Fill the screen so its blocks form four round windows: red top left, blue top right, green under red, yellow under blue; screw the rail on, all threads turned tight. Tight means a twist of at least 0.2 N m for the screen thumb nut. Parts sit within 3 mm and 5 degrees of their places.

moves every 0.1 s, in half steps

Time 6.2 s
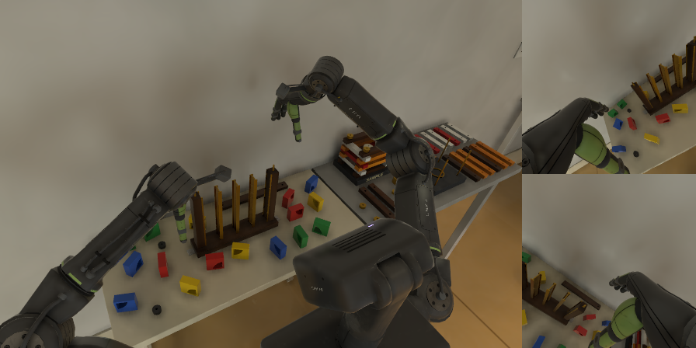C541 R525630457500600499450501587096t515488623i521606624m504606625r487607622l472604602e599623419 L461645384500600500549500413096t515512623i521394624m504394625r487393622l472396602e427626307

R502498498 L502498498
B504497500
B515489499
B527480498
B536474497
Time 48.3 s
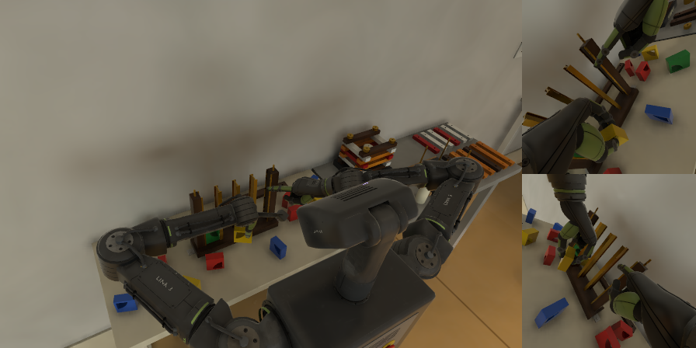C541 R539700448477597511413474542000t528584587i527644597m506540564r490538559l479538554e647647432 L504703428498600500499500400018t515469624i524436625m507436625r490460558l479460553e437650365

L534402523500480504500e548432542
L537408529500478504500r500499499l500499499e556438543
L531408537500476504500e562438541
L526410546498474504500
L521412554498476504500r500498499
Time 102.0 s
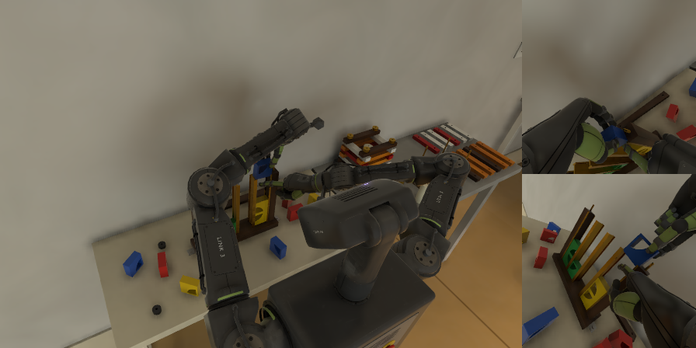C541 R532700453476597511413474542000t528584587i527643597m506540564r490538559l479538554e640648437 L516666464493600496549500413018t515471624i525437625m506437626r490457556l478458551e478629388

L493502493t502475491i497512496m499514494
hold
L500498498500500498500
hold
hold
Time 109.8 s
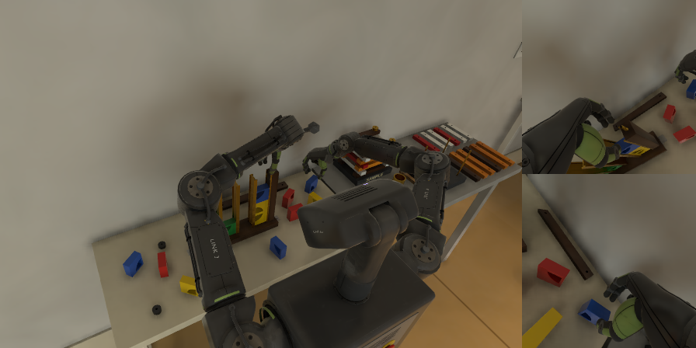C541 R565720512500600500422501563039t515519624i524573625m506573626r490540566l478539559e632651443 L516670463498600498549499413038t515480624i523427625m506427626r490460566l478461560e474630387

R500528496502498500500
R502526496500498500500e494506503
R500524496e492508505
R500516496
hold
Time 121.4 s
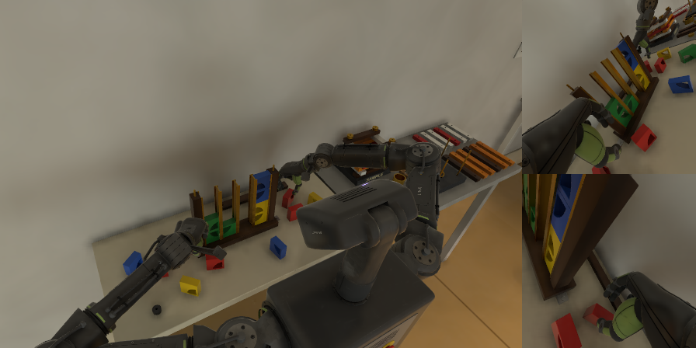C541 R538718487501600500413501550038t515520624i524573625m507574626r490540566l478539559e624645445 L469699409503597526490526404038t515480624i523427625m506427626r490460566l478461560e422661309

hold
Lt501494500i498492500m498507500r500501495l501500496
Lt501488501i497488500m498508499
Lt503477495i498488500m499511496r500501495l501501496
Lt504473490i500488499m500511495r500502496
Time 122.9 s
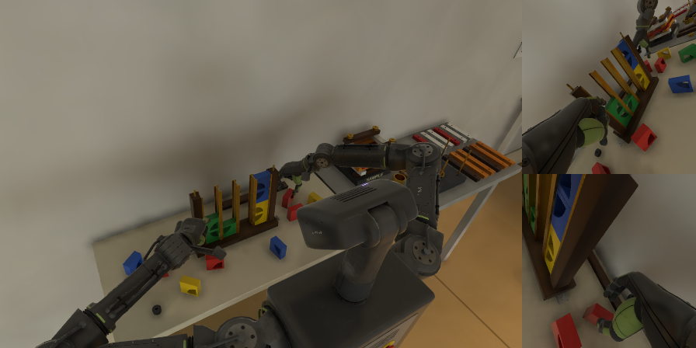C541 R538718487501600500413500550038t515520624i524573625m507574626r490540566l478539559e624645445 L469699409503597526490526404000t527417588i525377615m505466602r490463559l479462554e422661309

R502512498500498500500 Li501491494m500506491
R502526500 Li501493495m501506491
R500530500498498500500 Lt500500499i500496496m501505491
R500530498e498524504 Li500496497m500503493
R500526498e498526504 Li500496497m500501495
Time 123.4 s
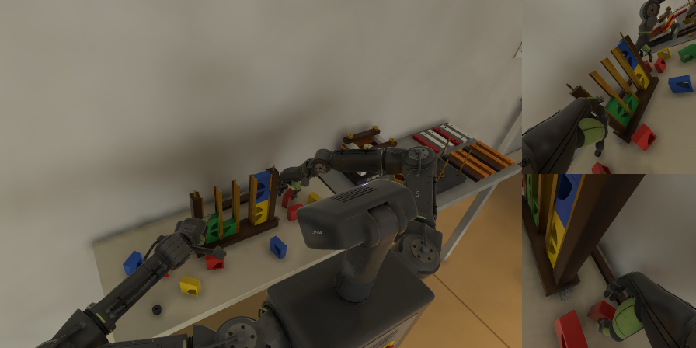C541 R538726487501600499412501548038t515520624i524573625m507574626r490540566l478539559e623649446 L469699409503597526490526404000t527417587i525370611m505474589r490463559l479462554e422662309

R502522500 Li500496497m500500496
R502510500 Li501496496m500500496
Li501496496m500499496
Lm500499496
Li500496496m500499497
R500498498t500506500i499494500m500494500 Li500496496m500499497
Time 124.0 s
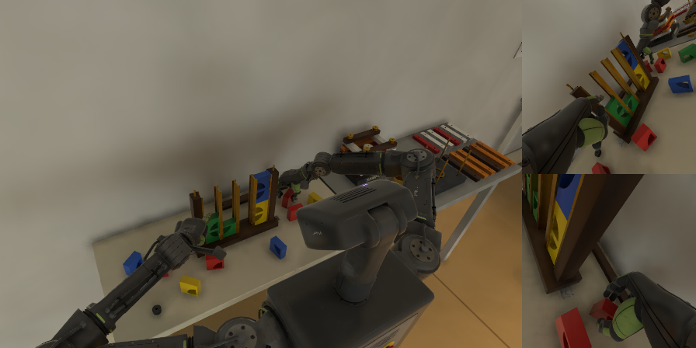C541 R538728487501600499412501548037t515521624i524573625m507573626r490540566l478539559e623652447 L469699409503597526490526404000t527417587i526367608m506472582r490463559l479462554e422662309

Rt500512500i500488500m500487500 Lm500499497
Ri500488500m500487500 Lm500499497
Rt500502500i500499500m499498500 Li500496496m500499497
Rt501510497i499496498m499497497r500500498l501500499 Lm500498497
Rt503522492i498491496m499492495r500500497l501500497 Lm500498497
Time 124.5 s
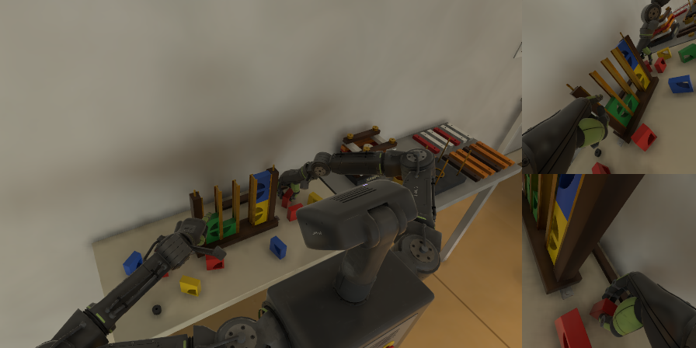C541 R538728487501600499412501548020t515529624i524564625m506564625r490541565l479539559e623652447 L469699409503597526490526404000t527417587i525365606m506470577r490463559l479462554e422662309

R502496498t503527489i498487495m499487494 Li501496496m500498497
R502482498t503525491i498487496r500500497l501500497 Lm500498497
R500466498i498485496m500487495r500500497l501501497 Li501496496m500498497
R500450498 Li500496496m500498497
R498436498502502500500t502525490r500500497l500500498 Li500496496m500498497
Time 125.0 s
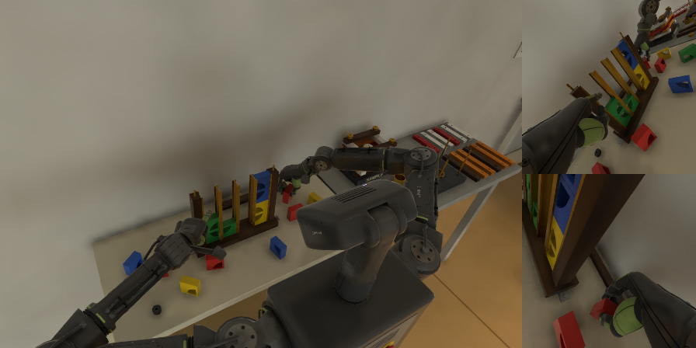C541 R538720487500600499413501549018t515530624i524563625m507564625r490540561l479540554e625650446 L469699409503597526490526404000t527417587i526361602m506467572r490463559l479462554e422662309

R490418497502506500500l500500498e499464494 Li500496496m500498497
R481406494502508500500e491458495 Li501497496m500498497
R473402490502508500500r500501498l500501498e484454495 Li501497496m500498497
R465406489500510500500e474452496 Li501497496m500498498
R455408486502512500500 Lm500498498
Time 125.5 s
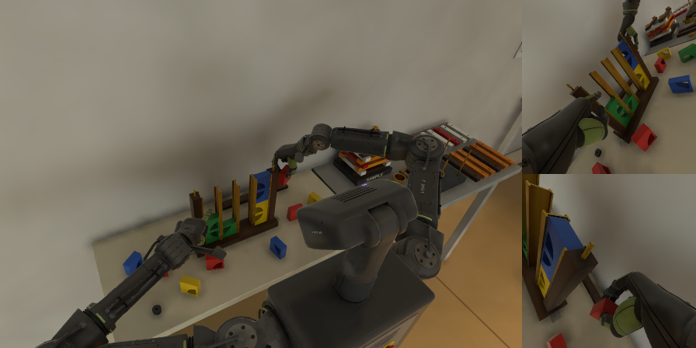C541 R530695486501600500417500556018t514530624i524563626m507564625r490541558l479540552e622638444 L469699409503597526490526404000t527417587i527359600m505464567r490463559l479462554e422661309

R450412482502512500500t504525491r500501498l500501499 Lm500498498
R444416479502512500500 Li500496496m500498498
R440420477502512498500 Lm500498498
R435424474504512498500r499502499e435448488 Li500497496m500498498
R433428470504514500500e430448482 Li500501500
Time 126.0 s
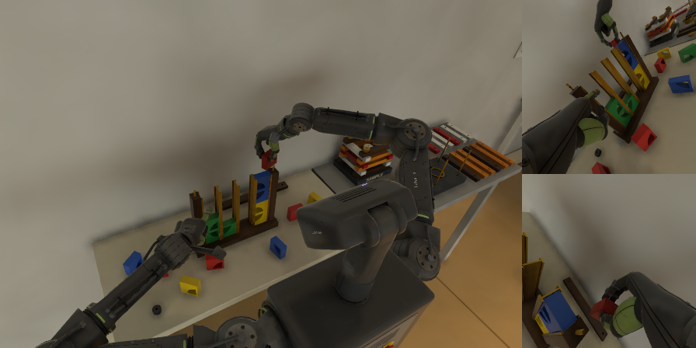C541 R513674480502600503424500565018t515530624i524563626m507564625r490543556l478541551e607625443 L469699409503597526490526404000t527417587i527355595m505460564r490463559l479462554e422661309

R433434466504514498500e428454478
R430436462504512498500e424458477
R430442456502512498500e421460473 L502496500
R429446452502514500500e419464467
R429454446504514498500e418470461
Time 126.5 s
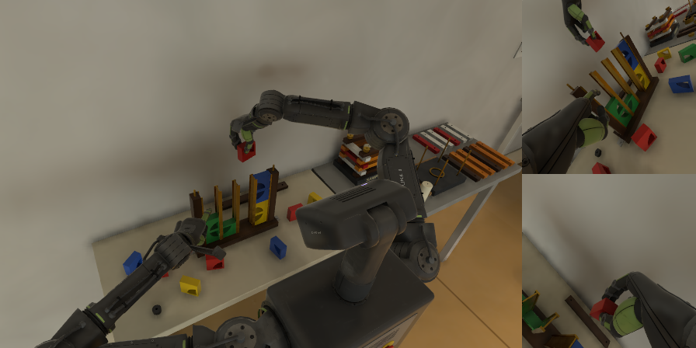C541 R493658469505600505433499575018t515530624i524563626m507564625r490543556l478541551e586614436 L469699409503597526490526404000t527417587i527357596m505460564r490463559l479462554e422661309

R430460438504514498500e418476457
R434470432502514498500e421480453
R437478427502514498500e423484449
R441488423502512498500
R445502421502512498500e428510462
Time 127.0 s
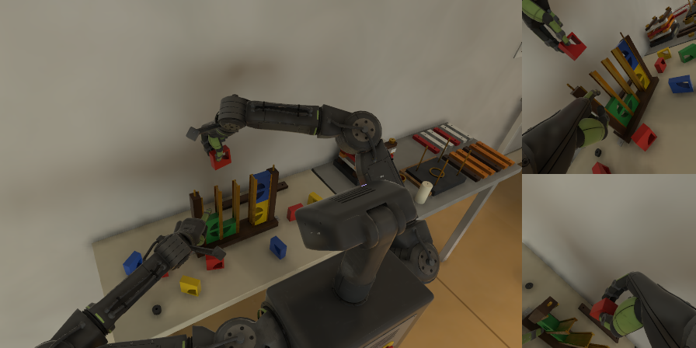C541 R475652449508599506444500583018t515530624i524563626m507564625r490543556l478541551e564609423 L469699409503597526490526404000t527417587i527357596m505460564r490463559l479462554e422662309

R453520424502514498500e432528480
R462536433500512498500e439540491
R478538458500508498500e458538502
R492532481500506500500e477532510
R501518492500502500500e489524511
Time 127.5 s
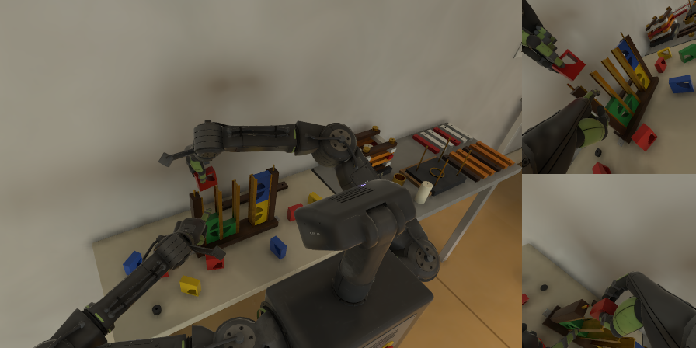C541 R467661437510599506451500587018t515530624i524563626m507564625r490543556l478541551e552617421 L468699409503597526490526404000t527417587i527357596m505460564r490463559l479462554e422661309

R504508498e493516507
hold
R502498498
hold
hold
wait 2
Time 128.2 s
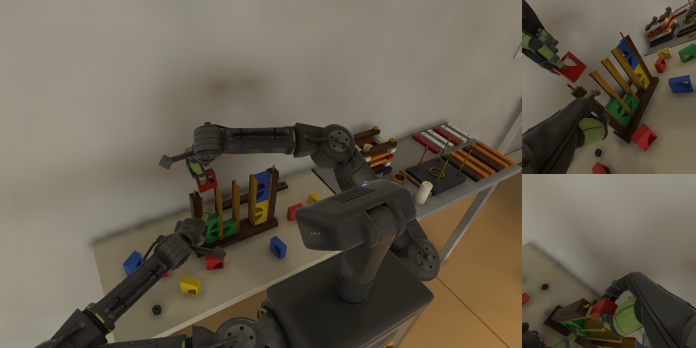C541 R467662436511599506451500587018t515530624i524563626m507564625r490543556l478541551e551619422 L469699409503597526490526404000t527417587i527357596m505460564r490463559l479462554e422661309

R506498501
hold
hold
hold
R506510499502502502500 L503498510
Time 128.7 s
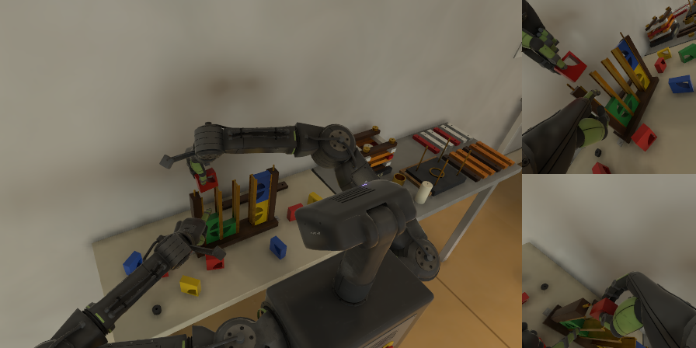C541 R467662437511599506451500587018t515530624i524563626m507564625r490543556l478541551e552619422 L469699409503597526490526404000t527417587i527357596m505460564r490463559l479462554e422661309

R508520499e503518516 L504498522
R508518499e499520516 L503498528
R504510502e497516508 L501498530
R500504498e494514505 L498498526
R497504494500500502500e492516505 L498498520
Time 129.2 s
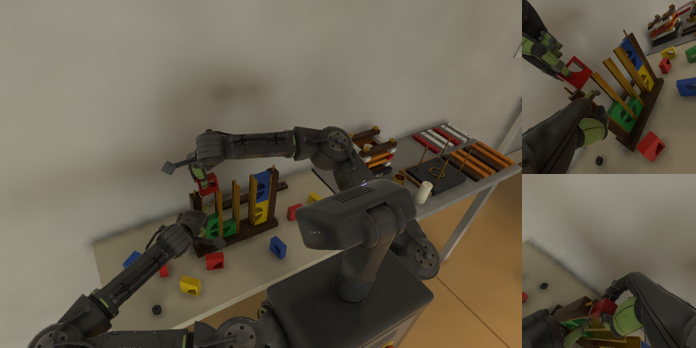C541 R467666437510599507452499588018t515530624i524563626m507564625r490543556l478541551e552623426 L468699417503597526490526404000t527417587i527357596m505460564r490463559l479462554e422662316

R502504496497500506500e503516514 L501496512
R508504501495500510500e516518523 L502498504
R512504505493500515500
R512504505493500513500
R510502503495500509500
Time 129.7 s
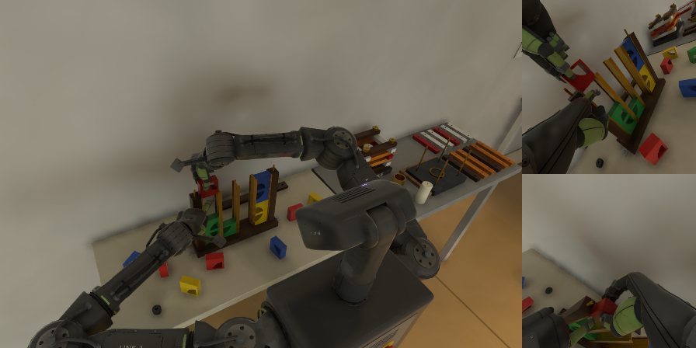C541 R469668437500600502452498588018t515530624i524563626m507564625r490543556l478541551e556627431 L468699418503597526490526404000t527417587i527357596m505460564r490463559l479462554e422662318

hold
L502498498
hold
hold
hold
hold
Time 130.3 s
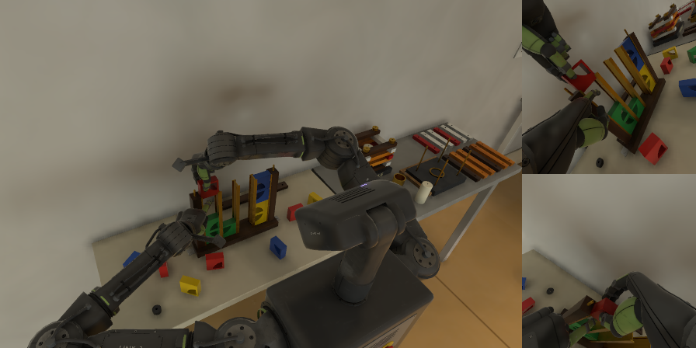C541 R469669437499600501452499588018t515530624i524563626m507564625r490543556l478541551e557627432 L468699418503597526490526404000t527417587i527357596m505460564r490463559l479462554e422662318

hold
L504498500
hold
Ri497485494m499488495 L504496500
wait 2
R504510500
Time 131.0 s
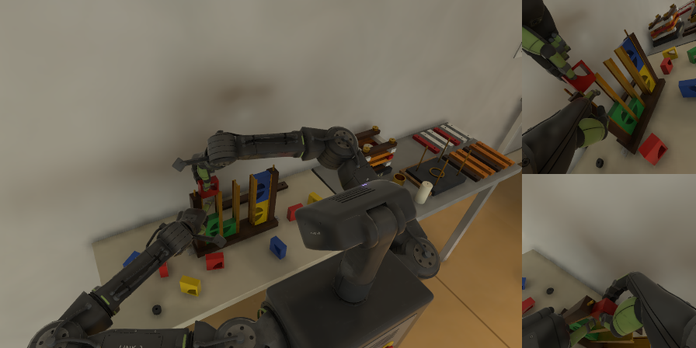C541 R469669437499600501452499588018t515530624i523563625m507563625r490543556l478541551e557627432 L468699418503597526490526404000t527417587i527357596m505460564r490463559l479462554e422662318

R504522500
R502524500
R502520500
R504512498 Li499500501
Li498501502
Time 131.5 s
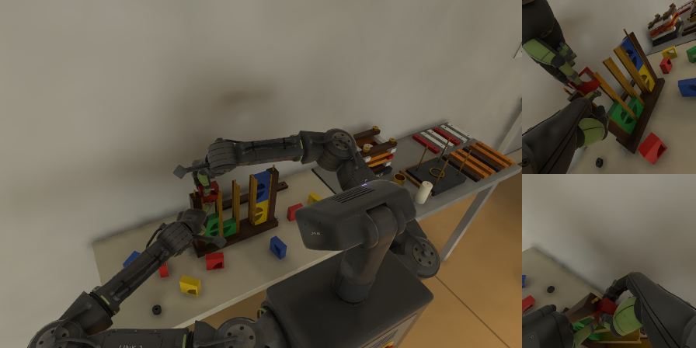C541 R469674437499600501452498588018t515530624i523563625m507563625r490543556l478541551e557630433 L468699418503597525489525404000t527417587i527359599m505460564r490463559l479462554e422662318

R504500500
L502496500i497497496
Rt502520494i499489497m499491497 Li498493492
Rt501507498i500496499m500497499 Li498492490
Rt500499500i500501500m500501500 Li498492490
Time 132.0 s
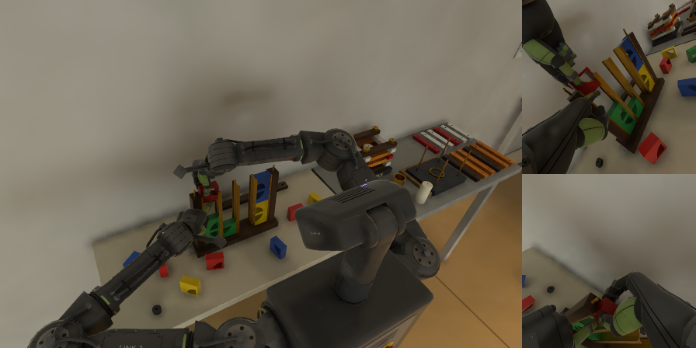C541 R469674437499600501452498588020t515530624i524564625m507564625r490543556l478541551e557630434 L468699417503597525489525404000t527417587i526357597m505460564r490463559l479462554e422662318

Rt500497500i499503500m500503500 Li498496494
Rt500495500i499505500m500505500 Li499496494
Rt500491500i500509500m500509500r500498504l500500503
Rt500493500m499507500l500499503 Li500501500
Ri501503500m499504500r500498507l501498506 Li501504505
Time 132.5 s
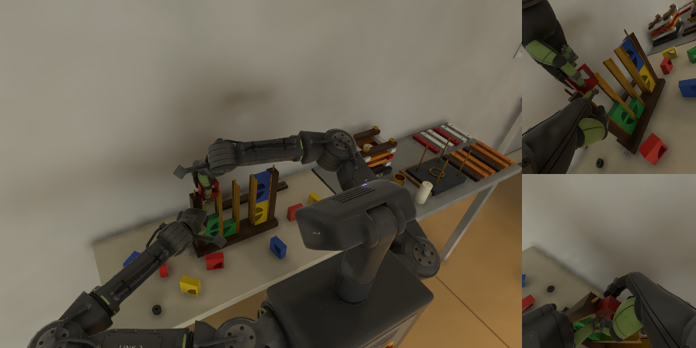C541 R469674437499600501452499588038t515521624i523574625m507574625r490541559l478541553e557630434 L468699418503597526489526404000t527417587i526355593m505460564r490463559l479462554e422662318

Rm499500500r500500504l500499504 Li503504506
Ri500499500r500500504l500500503 Li503503505
R504494498l500500502 L504502500i503503504
R504480500500502500500r500500502 L504518498i500502502
R510464503500504500500 L504536498i498499499
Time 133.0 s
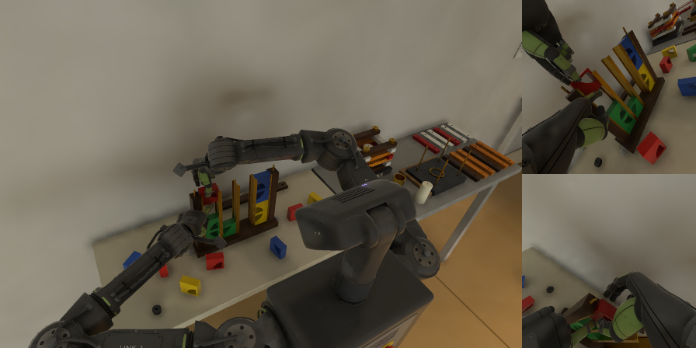C541 R469671437499600501453499588038t515520624i524573625m506573625r490541564l478540558e557629433 L468702418503597526490526404000t527417587i529360601m505460564r490463559l479462554e422663318

R533452515500512500500r500499501l501500501 L502548498i497497496
R559448531500518500500r500499501e541470508 L502554498i496495494
R578456541498522500500e556472515 L504546498
R591466546498524498500r500500501l500499501e562480521 L503532494i499498497
R594476546500522498500e568488524 L505516484i501500500
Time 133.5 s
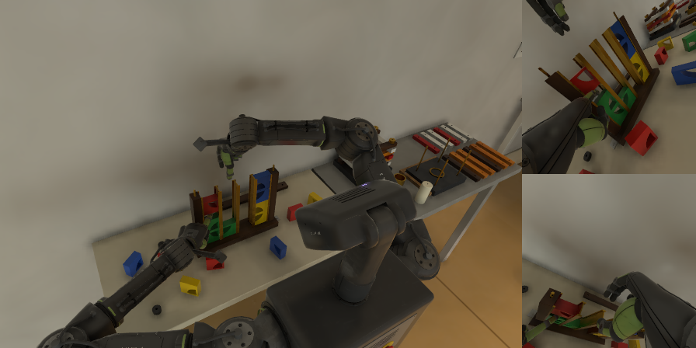C541 R487660447500600500470500595038t515520624i524573625m506573625r490540566l479539559e569623436 L468714417503597526490526404000t527417587i525355595m505460564r490463559l479462554e422668317

R594484544500522500500e572494524 L506504473i502501501
R598496541498524498500e572502522 L505498467i503502502
R598502541498524498500e572504518 L507496467i502502503
R598510541498524500500e576510517 L514492475498504498500i500501501
R598518539498524500500e576514515 L521488484498510496500i499500500
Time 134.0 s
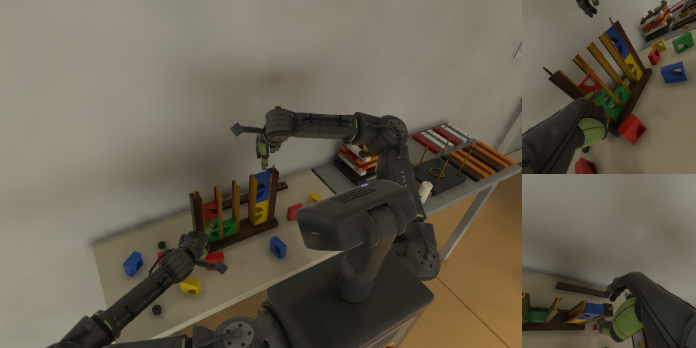C541 R514661459500600499492501600038t515520624i524573625m506573625r490540566l478539560e590623442 L470713409504597525488526404000t527417587i528357598m505460564r490463559l479462554e423667310

R598528537498524498500e573518511 L526494502496518496500
R595532534500524500500 L534504519491524495500
R593538534500526500500 L545504536489522493500e496496569
R590542536498528500500 L558502547490514495500e500498590
R587548534498528500500 L572492542492496501500e507506600
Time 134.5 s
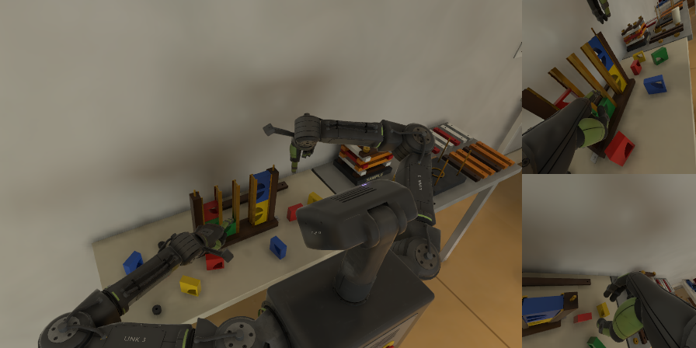C541 R539672469499600498517502599038t515520624i524573625m506573625r490540566l478539560e611630444 L483714417512598515474518405000t527417587i527357597m505460564r490463559l479462554e422666324

R583554535500530500500 L579480531496476504500e515510605
R577560535500532500500 L574472519499466506500
R570564538500532500500 L565470512501464506500
R558568541500534498500 L557470509503464506500
R546572544500536498500 L551470505503464506500
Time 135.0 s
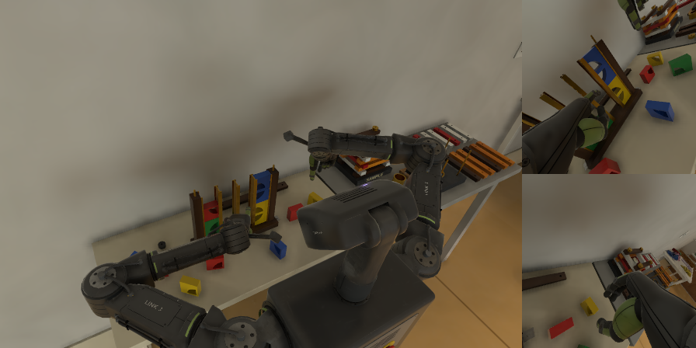C541 R559690479499600498547502588038t515520624i524573625m506573625r490540566l478539560e623640444 L501707421502598518504518402000t527417587i527357597m505460564r490463559l479462554e429668352

R532574545502536500500e491524509 L547470504503464506500
R522578542502536500500 L542470500505464506500
R511582537502534498500 L532468499509468505500
R505586530502530498500 L520470502510472505500
R500566518502520498500 L501480510506480503500e527484530
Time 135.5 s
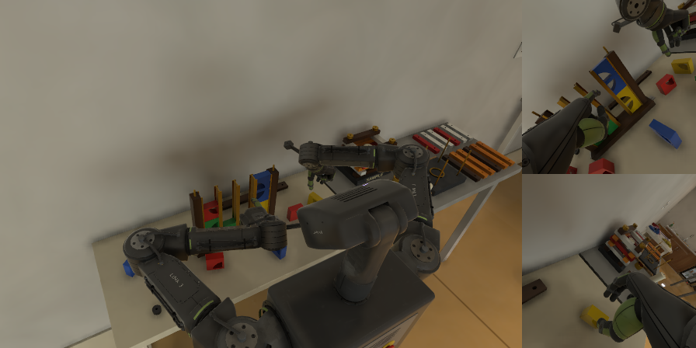C541 R563713490500600499572500570038t515520624i524573625m506573625r490540566l478539560e617649448 L510699423492597523531525408000t527417587i527357597m505460564r490463559l479462554e445664374

R499542506502512500500 L489488517504488502500e509488509
R498520498 L489494511
R500508496
R500502498500500500500
hold
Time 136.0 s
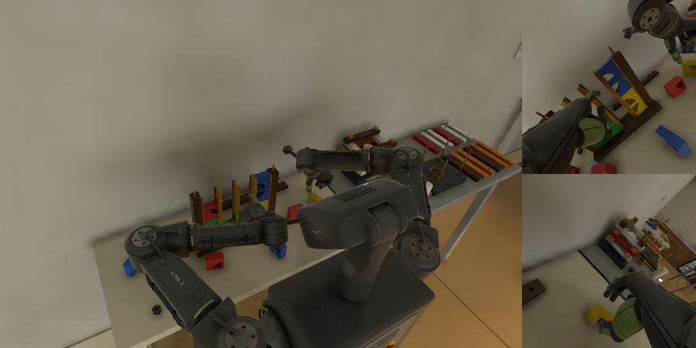C541 R563718491500600500574500567038t515520624i524573625m506573625r490540566l478539560e615652449 L508698425491597524535526410000t527417587i527357597m505460564r490463559l479462554e446663375

hold
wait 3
R498494496 L497498494
R495494494
L498498496
hold
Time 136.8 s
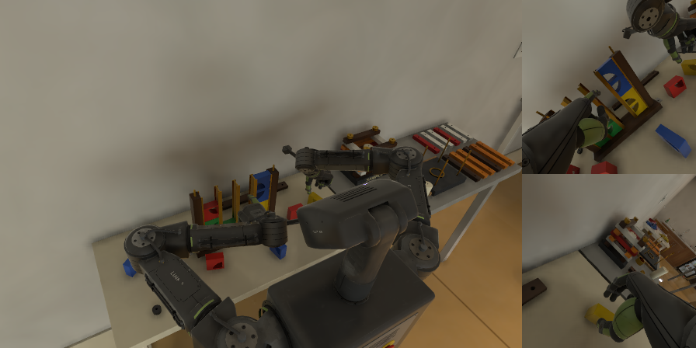C541 R563718490500600500574500567038t515520624i524573625m506573625r490540566l478539560e615652449 L508698425491597524534526410000t527417587i527357597m505460564r490463559l479462554e445663375

R500498498
hold
R502506496
R501518494
R501526494
R502528496
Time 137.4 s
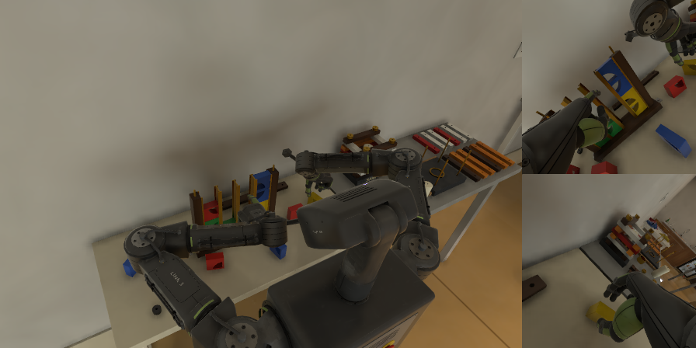C541 R563722490500600500574500567038t515520624i524573625m506573625r490540566l478539560e615654449 L508698425491597524534526410000t527417587i527357597m505460564r490463559l479462554e445663375

R500524498
R500522498
R500514496
hold
hold
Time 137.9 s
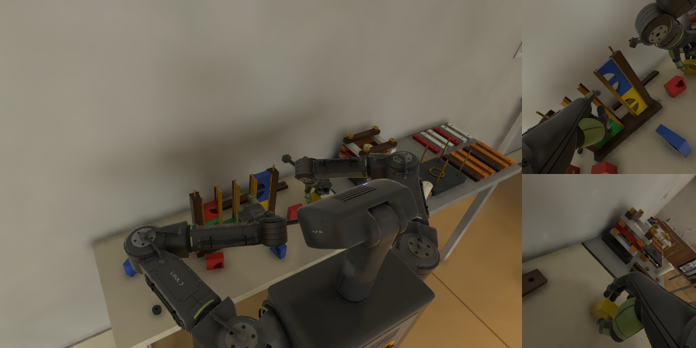C541 R563727490500600500574500567038t515520624i524573625m506573625r490540566l478539560e614657450 L508698425491597524534526410000t527417587i527357597m505460564r490463559l479462554e445663375

Rt500502501i500498500m500497500
Rt500511501i500488500m500488500
Rt500511500i500488500m500488500
Rt500509500i500494500m500496500
Rt501509497i499497498m500497498r500500499l501501499
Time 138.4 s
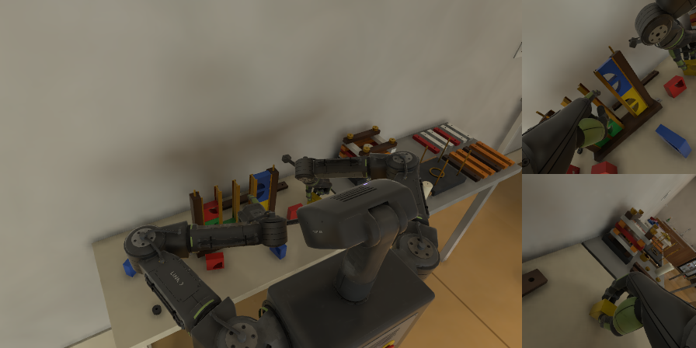C541 R563727490500600500574500567021t514528625i524564626m506564626r490540566l478539560e614657450 L508698425491597524534526410000t527417587i527357597m505460564r490463559l479462554e445663375

Rt502519494i499492497m500492496r500500497l501501497
Rt503527489i498486495m500486493
R500486498t503526490r500500497l501500497
R500470498t503526490i498485495m499486494r500500497l501500498e502480498
R498452496l500500498
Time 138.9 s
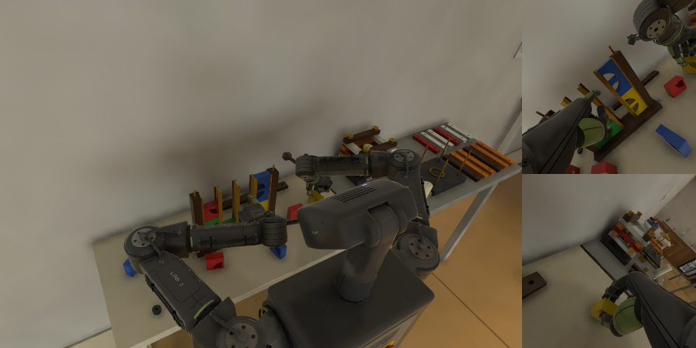C541 R563723490500600500574500567018t515531624i524564625m507564625r490540562l479540556e615655449 L508699425491597524534526410000t527417587i527357597m505460564r490463559l479462554e445663375

R495440494500496500500r500500497l500500498
R493424489498488498500
R486408483498478498500r500501497l500501498
R477406472498472498500
R471412462500468496500e503458492
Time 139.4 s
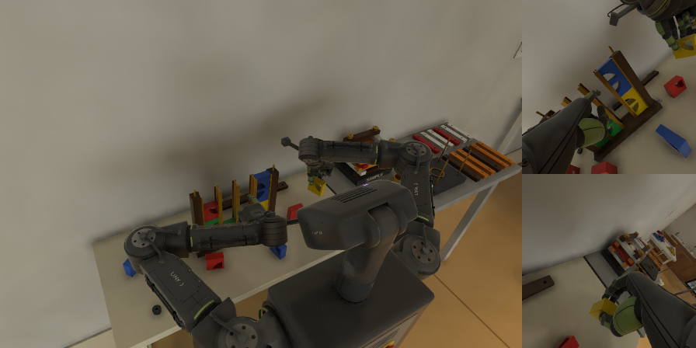C541 R559701485501600499561500579018t515530624i524564625m506564625r490541558l478541553e618646447 L508698425491597524534526410000t527417587i527357597m505460564r490463559l479462554e445663375

R464420459500466496500r500501498l500501498e497458492
R462426457498464496500e495462492
R460430453498464496500
R458428454498466498500r499501499
R454430452498466496500e479458490
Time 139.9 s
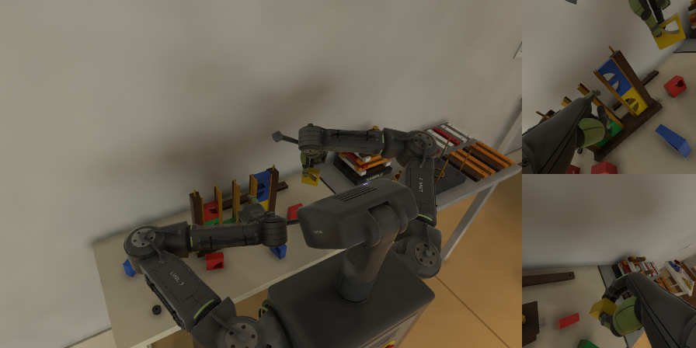C541 R548681474505600498531501595018t515530624i524564625m506564625r490542556l478541551e616636445 L508698425491597524534526410000t527417587i527357597m505460564r490463559l479462554e445663375

R447430451500466496500e474444484
R443432451500466496500e469448485
R438434453500464496500e463460487
R430440456500464498500e453466490
R424444459500466498500e445470491
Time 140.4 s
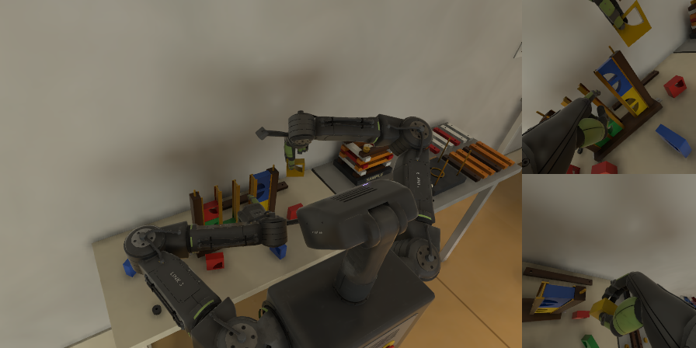C541 R531664462509600500498500600018t515530624i524564625m506564625r489542556l478541551e606623442 L508698425491597524534526410000t527417587i527357597m505460564r490463559l479462554e445663375

R416450461500468498500e437474490
R410460464500468498500e433480488
R407468468502466498500e431486488
R405476472502466498500e429492488
R407492476502468498500e433502490
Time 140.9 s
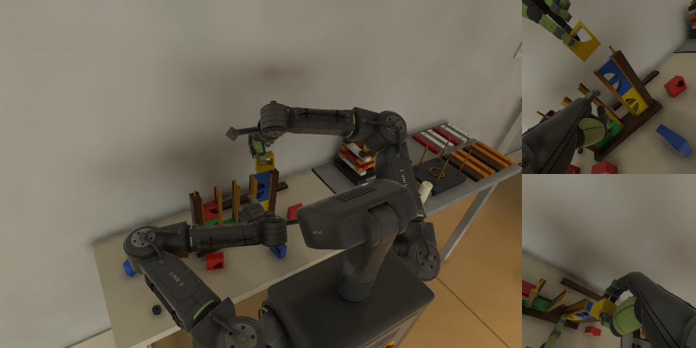C541 R506655454511599503466501594018t515530624i524564625m506564625r489542556l478541551e587618439 L508698425491597524534526410000t527417587i527357597m505460564r490463559l479462554e445663375

R414512480502470500500e437510492
R438524485502476500500
R469526493502486500500
R492520497500492502500
R500512498500496502500
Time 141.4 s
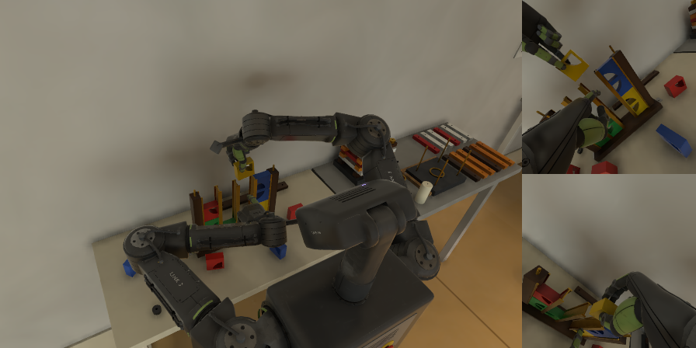C541 R494662451511599506451500587018t515530624i524564625m506564625r489542556l478541551e577621438 L507698425491597524534526410000t527417587i527357597m505460564r490463559l479462554e445663375

hold
hold
hold
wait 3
R504498500
hold
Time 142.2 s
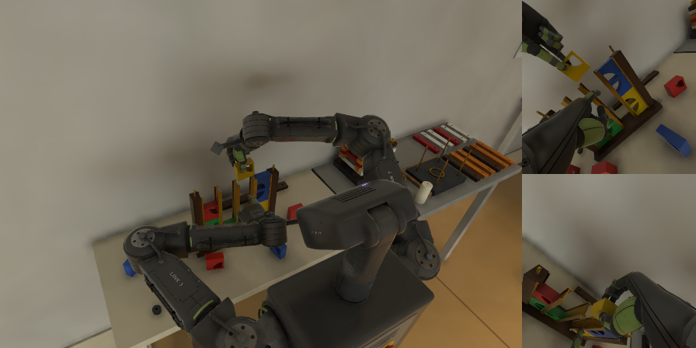C541 R494662452511599506451500587018t515530624i524564625m506564625r489542556l478541551e577621438 L507698425491597524534526410000t527417587i527357597m505460564r490463559l479462554e445663375

hold
R502508498500500498500 L493500513
R502516498498502496500 L486500527
R500516500498502496500 L485500533
R500510500 L487498529
